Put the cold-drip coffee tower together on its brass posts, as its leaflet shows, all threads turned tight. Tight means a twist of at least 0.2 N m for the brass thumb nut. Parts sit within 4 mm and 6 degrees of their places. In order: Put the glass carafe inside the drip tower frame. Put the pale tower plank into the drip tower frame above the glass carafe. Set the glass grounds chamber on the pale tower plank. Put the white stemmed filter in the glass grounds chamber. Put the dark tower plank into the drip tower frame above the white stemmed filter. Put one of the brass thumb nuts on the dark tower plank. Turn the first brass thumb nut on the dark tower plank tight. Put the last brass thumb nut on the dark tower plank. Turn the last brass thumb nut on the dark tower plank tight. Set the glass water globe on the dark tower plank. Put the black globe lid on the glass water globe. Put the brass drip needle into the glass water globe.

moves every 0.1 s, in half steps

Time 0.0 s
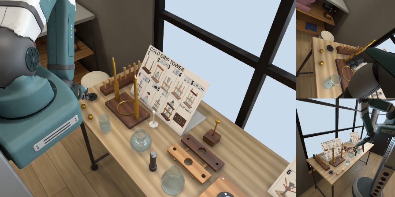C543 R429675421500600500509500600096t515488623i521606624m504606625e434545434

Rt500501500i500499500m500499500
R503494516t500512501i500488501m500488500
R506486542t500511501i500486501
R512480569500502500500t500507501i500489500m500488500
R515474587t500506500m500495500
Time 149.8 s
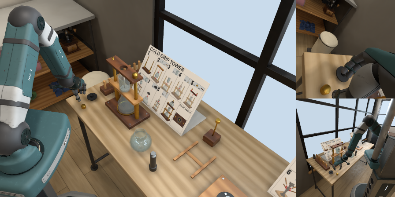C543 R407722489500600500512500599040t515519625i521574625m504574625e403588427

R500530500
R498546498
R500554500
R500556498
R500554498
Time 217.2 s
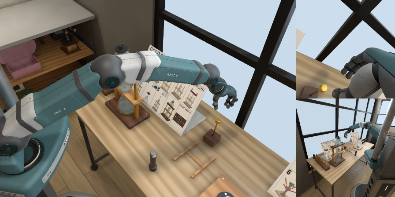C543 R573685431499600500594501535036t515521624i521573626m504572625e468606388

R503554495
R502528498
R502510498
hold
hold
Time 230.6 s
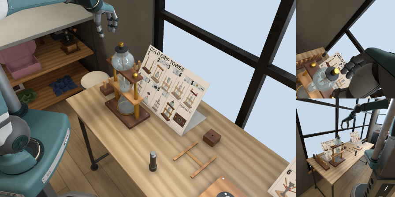C543 R456616465500600500553500585036t515521625i521573626m504572625e397555364

hold
hold
hold
hold
hold
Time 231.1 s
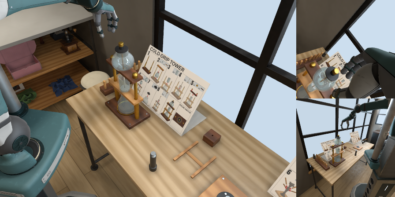C543 R456616465500600500553500585036t515521625i521573626m504572625e397555364

done
